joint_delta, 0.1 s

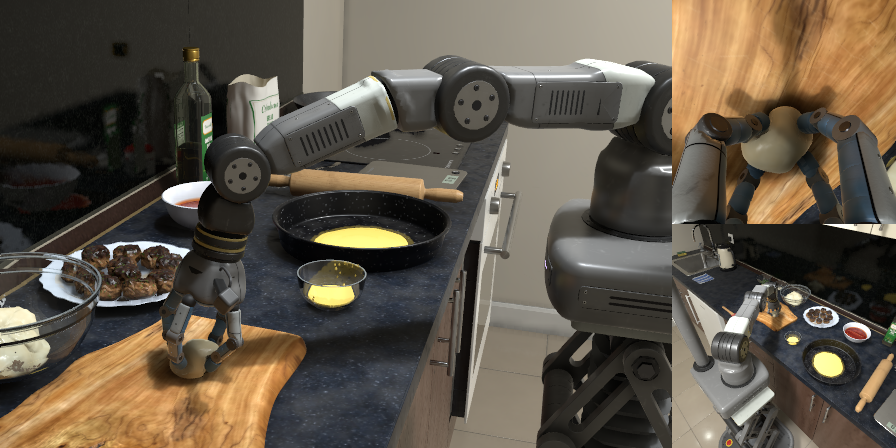R joints -33 79 33 0 55 45, 521 323 39, 20 13 -97, 96 -23 17, 36, tips 0 -25 123, 24 0 123, 0 24 123, -28 0 124. Torso joints 337. Camera 142 1112 510, 24 -91 -34, -96 -27 2

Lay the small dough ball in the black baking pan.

R500498502500500500485t500503499i498500499m500497499r504500498
